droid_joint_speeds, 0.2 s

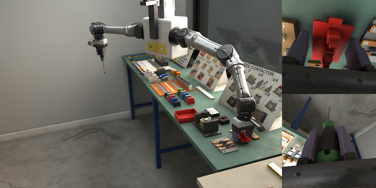R joints 97 56 -85 124 99 -97 -141, 419 -241 316, 0 0 -100, 49 -87 0, 31. L joints 54 83 -99 45 122 -57 20, 270 827 27, 0 0 -100, 92 -38 0, 66. Torso joints 395. Base. Camera 1296 1376 763, -55 -73 -40, -78 62 -7

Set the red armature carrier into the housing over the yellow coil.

[0.00, 0.00, 0.00, 0.00, 0.00, 0.00, -0.01, 1.00, 0.00, -0.01, 0.00, 0.00, 0.01, 0.00, 0.00, 0.72, 0.000, 0.000, 0.000, 0.00]
